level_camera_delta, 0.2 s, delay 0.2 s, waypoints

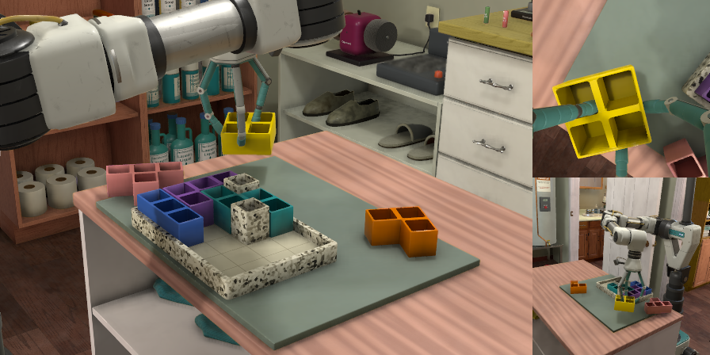R -47 502 1413, 6 99 14, -78 14 -61, 54, tips 0 -33 199, 29 17 199, -29 17 199. Camera 605, 0 39 92, 100 0 0

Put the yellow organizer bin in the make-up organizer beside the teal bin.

R520459416523478480486t500520495i475485492m525485492
